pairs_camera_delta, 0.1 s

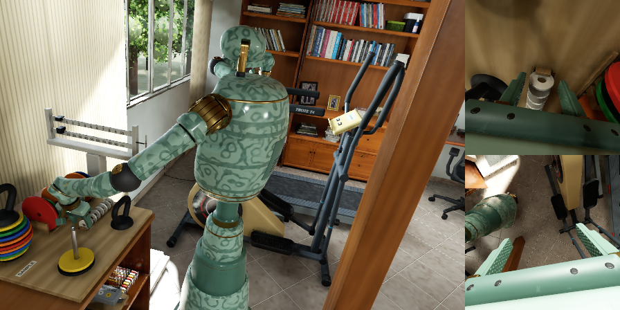R 165 -331 1731, -12 90 41, 37 -34 86, 110. L -594 266 1180, -3 72 69, -97 -20 16, 56. Base. Camera 853, 12 -90 -41

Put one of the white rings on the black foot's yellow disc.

R: position x=+0 y=+0 z=+0 | L: position x=-1 y=+9 z=+8 rotation rx=-0.1 ry=-0.1 rz=+0.1 | base forward=+0 left=+0 turn_left=+0.0
